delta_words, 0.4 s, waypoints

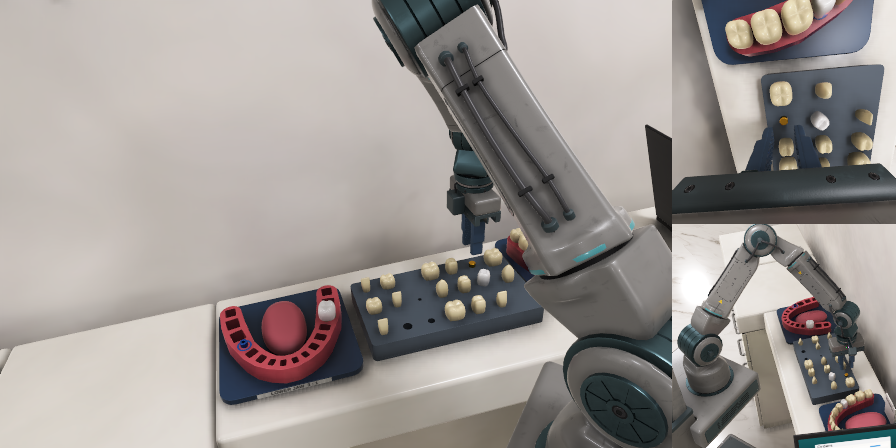R 194 536 770, 0 100 0, 20 0 -98, 25. Base. Camera 627, -6 52 85, 99 11 0

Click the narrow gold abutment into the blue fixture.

R right 1 down 40 away 1 tipaway 0 B500500500
